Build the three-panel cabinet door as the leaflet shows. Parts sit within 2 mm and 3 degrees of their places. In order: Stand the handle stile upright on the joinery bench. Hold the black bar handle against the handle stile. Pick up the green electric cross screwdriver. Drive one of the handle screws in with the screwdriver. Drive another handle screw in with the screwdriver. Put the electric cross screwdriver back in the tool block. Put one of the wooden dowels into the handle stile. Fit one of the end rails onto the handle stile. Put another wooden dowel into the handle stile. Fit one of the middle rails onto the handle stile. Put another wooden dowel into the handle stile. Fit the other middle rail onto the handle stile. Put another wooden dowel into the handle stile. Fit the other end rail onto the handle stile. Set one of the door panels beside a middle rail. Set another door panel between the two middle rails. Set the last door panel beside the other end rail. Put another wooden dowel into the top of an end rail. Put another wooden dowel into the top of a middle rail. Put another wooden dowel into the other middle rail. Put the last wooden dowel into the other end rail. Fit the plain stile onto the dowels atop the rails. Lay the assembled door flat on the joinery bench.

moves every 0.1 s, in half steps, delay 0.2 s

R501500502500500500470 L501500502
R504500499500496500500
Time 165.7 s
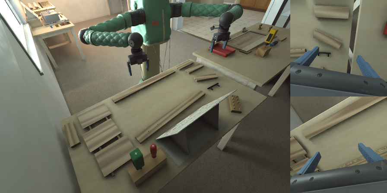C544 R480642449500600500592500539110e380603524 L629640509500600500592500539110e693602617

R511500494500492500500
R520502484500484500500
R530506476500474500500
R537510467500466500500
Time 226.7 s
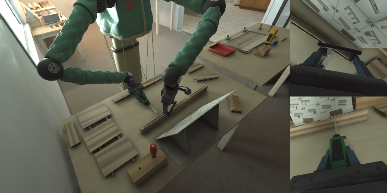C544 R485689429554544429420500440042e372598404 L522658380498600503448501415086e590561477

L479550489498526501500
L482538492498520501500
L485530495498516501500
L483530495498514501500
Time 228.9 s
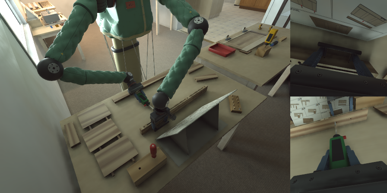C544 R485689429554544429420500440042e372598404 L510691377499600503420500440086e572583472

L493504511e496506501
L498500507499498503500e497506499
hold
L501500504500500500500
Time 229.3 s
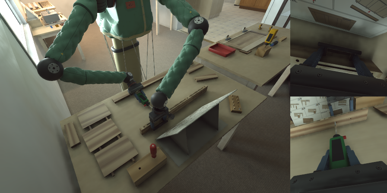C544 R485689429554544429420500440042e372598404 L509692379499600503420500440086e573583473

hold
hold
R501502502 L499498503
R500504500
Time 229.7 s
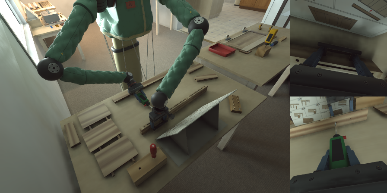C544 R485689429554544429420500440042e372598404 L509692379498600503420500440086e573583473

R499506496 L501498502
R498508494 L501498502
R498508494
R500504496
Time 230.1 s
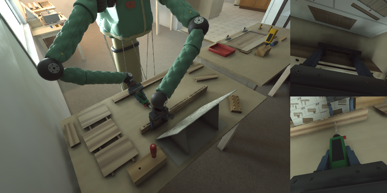C544 R485690429554544429420500440042e372598404 L509692379498600503420500440086e573583473

R501502497
R504500499
R504500499
R505498496
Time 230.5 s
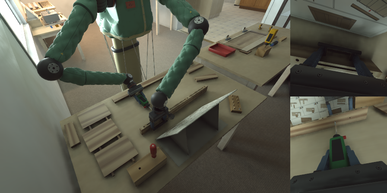C544 R484691427554544429420500440042e372598404 L509692379498600503420500440086e573583473

R505498496
R505500496
R505500496
hold
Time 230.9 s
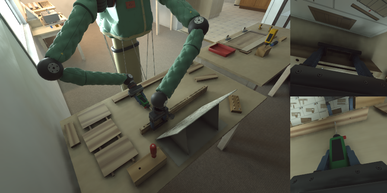C544 R485691426554544429420500440042e372597404 L509692379498600503420500440086e573583473

hold
hold
R503500501
R506500498
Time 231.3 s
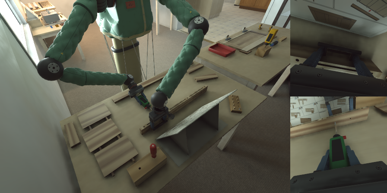C544 R486691425554544429420500440042e372597404 L509692379498600503420500440086e573583473

R509500495
R510500492
R510500492
R508500493
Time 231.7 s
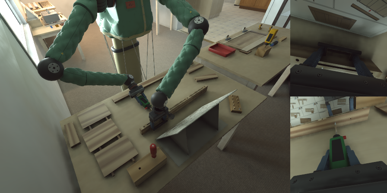C544 R487692424554544429420500440042e373597403 L509692379498600503420500440086e573583473

R508500493
R508500493
R506500493e511494494
R506500493
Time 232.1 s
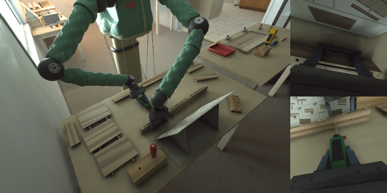C544 R489692422554544428420500440042e374597403 L509692379498600503420500440086e573583473

R508500493
hold
R506498493
hold
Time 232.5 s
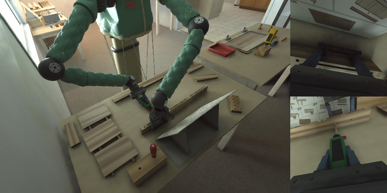C544 R489692421554544428420500440042e375597402 L509692379498600502420500440086e573582473

hold
hold
hold
hold
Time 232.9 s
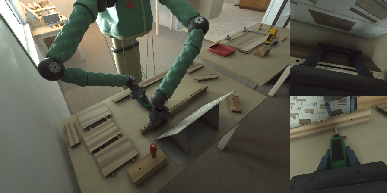C544 R489692421554544429420500440042e375596402 L509692379499600502420500440086e573582473

hold
hold
R507500495
hold
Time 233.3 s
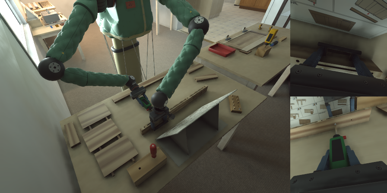C544 R489692421554544429420500440042e375596402 L509692379499600502420500440086e573582473

hold
hold
hold
hold
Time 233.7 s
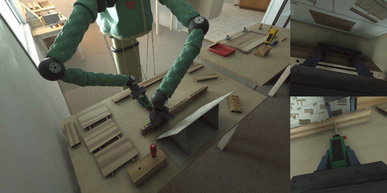C544 R490692421554544428420500440042e375597402 L510692379499600502420500441086e573582473

hold
R506500493
hold
hold
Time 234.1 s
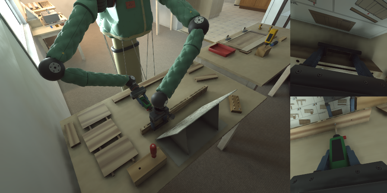C544 R490692421554544428420500440042e375597402 L509692379499600502420500440086e573582473

hold
hold
hold
hold
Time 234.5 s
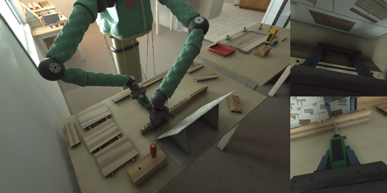C544 R490692421554544428420500440042e375597402 L510692379499600502420500441086e573582473

hold
hold
hold
R507500495
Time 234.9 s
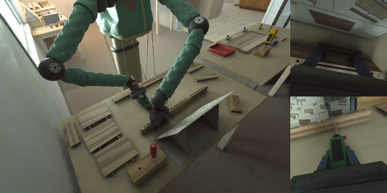C544 R490692421554544428420500440042e375597402 L510692379499600502420500441086e573582473

hold
hold
hold
hold
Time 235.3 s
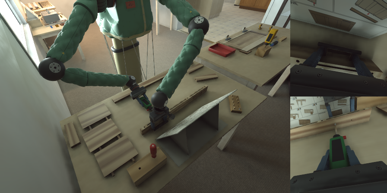C544 R490692421554544428420500440042e375597402 L510692379499600502420500441086e573582473

R506500493
hold
hold
hold
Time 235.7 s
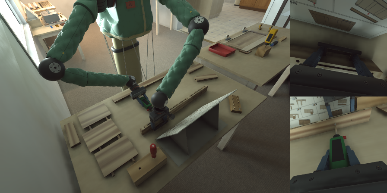C544 R490692421554544428420500440042e375597402 L510692379499600502420500441086e573582473

hold
hold
hold
hold
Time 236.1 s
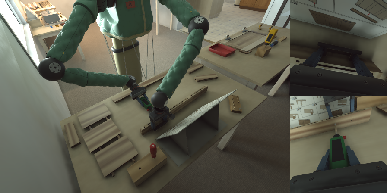C544 R490692421554544428420500440042e375597402 L510692379499600502420500440086e573582473

hold
hold
hold
hold
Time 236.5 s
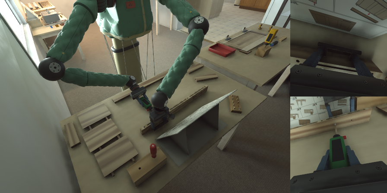C544 R490692421554544428420500440042e375597402 L510692379499600502420500440086e573582473

hold
hold
hold
R507500495
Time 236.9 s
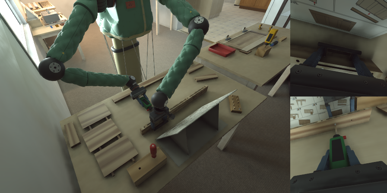C544 R490692421554544428420500440042e375597402 L510692379499600502420500440086e573582473

hold
R506500493
R506500493
hold
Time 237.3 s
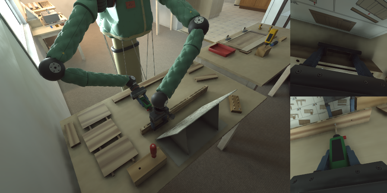C544 R490692420554544428420500440042e375597402 L510692379499600502420500440086e573582473

hold
hold
hold
hold
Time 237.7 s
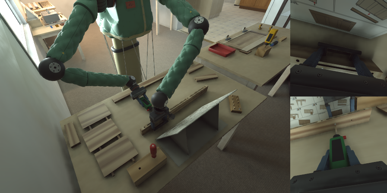C544 R490692420554544428420500440042e375597402 L510692379499600502420500440086e573582473

R507500495
hold
hold
hold
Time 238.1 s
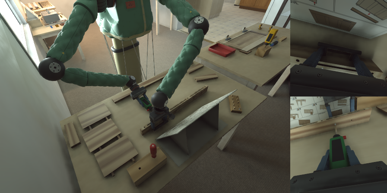C544 R490692420554544428420500440042e375597402 L510692379499600502420500440086e573582473

hold
hold
hold
hold
